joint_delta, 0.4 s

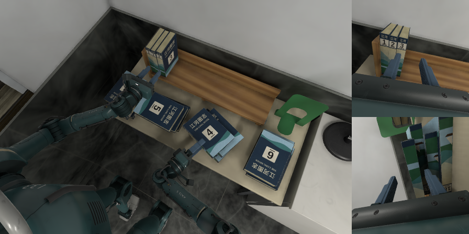R joints 40 35 -95 104 -42 -97 20, 476 -184 857, 94 -33 -10, -9 4 -100, 62. L joints 34 23 -48 99 -25 -55 -116, 629 122 980, 98 0 -18, 0 -100 0, 42. Torso joints 417. Base. Camera 265 -249 1695, 30 24 -92, 49 -87 -7

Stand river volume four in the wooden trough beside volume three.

R521502503473522531511500 L499500500499499501501500
